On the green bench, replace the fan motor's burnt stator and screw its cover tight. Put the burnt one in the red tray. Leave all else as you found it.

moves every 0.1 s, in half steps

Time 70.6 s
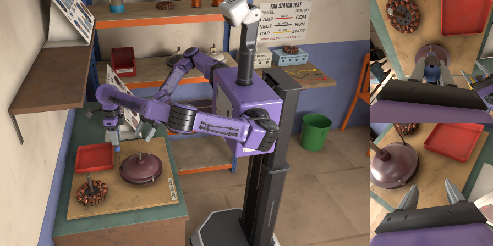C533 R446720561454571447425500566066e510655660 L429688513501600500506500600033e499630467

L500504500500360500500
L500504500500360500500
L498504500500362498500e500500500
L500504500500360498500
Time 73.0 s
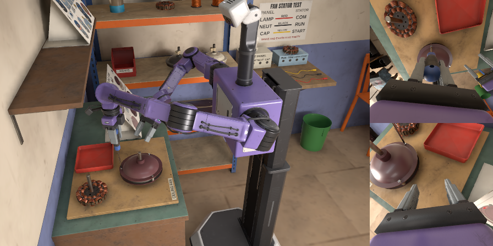C533 R445720561454571447425500566066e510654660 L429687513502600500531499595033e499630467

L500498500500646500500
L500498500500644500500
L500498500502644500500
L500500498502646500500
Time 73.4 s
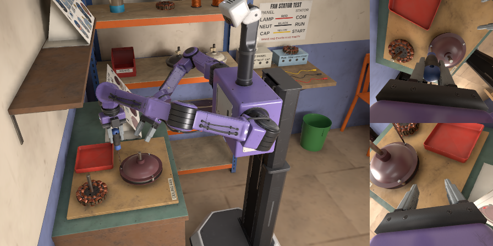C533 R446720561454571447425500566066e510654660 L429686513501600499594499535033e499629468

L500500498502646500500
L500500498502646500500
L500500500500640500500
L500502500500620500500
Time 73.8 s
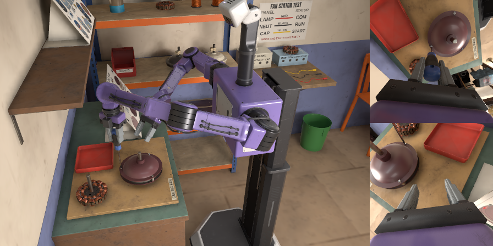C533 R446720561454571447425500566066e510654660 L429687513500600499586499450033e500629467

L500506500500592500500
L500510500500556500500
L500510500
hold
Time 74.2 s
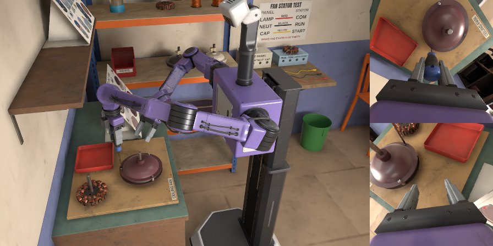C533 R446720561454571447425500566066e510654660 L429688513499600499565500424033e500629467

L500504498
hold
hold
L500504498500452498500
L500504500498404500500
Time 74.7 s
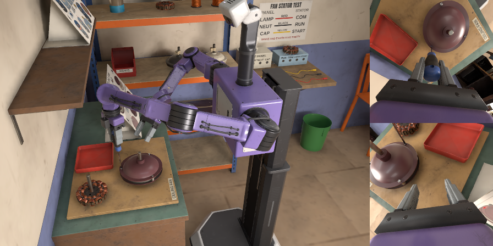C533 R446720561454571447425500566066e510654660 L429688513500600499575500434033e499629467

L502504500498368500500
L502504500498360500500
L502504498500360500500
L500504500500360498500e500500506
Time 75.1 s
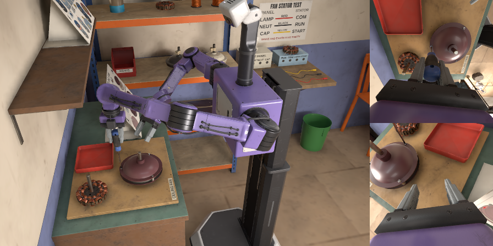C533 R446720562454571447425500566066e510654660 L429688513500600499600500501033e499630467

L500504500498360498500
L500504502498358498500
L502504502498358500500
L502504500498358500500
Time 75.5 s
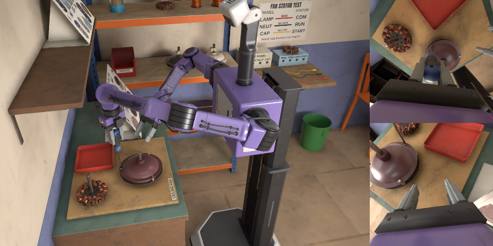C533 R446720562454571447425500566066e510654660 L429688513501600499556500583033e499630468

L502504500500360500500
L500504500500360498500
L500504500500360498500
L500504502498358498500
